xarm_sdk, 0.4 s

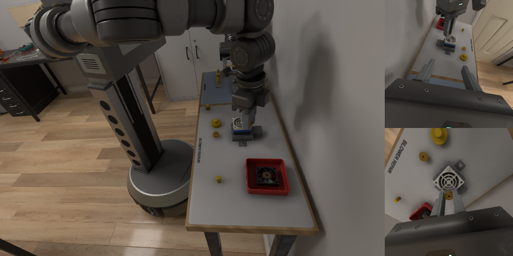R 596 -169 66, 0 0 -100, 22 98 0, 19. L 507 15 116, 30 -79 -53, -94 -35 0, 64. Base. Camera 693 -612 461, -41 63 -66, 89 43 -15
right.set_servo_cartesian([596.1, -168.7, 65.8, -179.8, -0.1, 167.5])
right.set_gripper_position(144)
left.set_servo_cartesian([507.5, 15.0, 115.7, 179.9, -58.0, -69.5])
left.set_gripper_position(494)
base.move(0.0, 0.0, 0.0)

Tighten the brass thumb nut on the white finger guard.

right.set_servo_cartesian([596.3, -168.9, 64.6, -179.8, -0.1, 167.3])
right.set_gripper_position(260)
left.set_servo_cartesian([507.4, 14.9, 115.3, 179.7, -58.1, -69.3])
base.move(0.2, 0.0, 0.0)
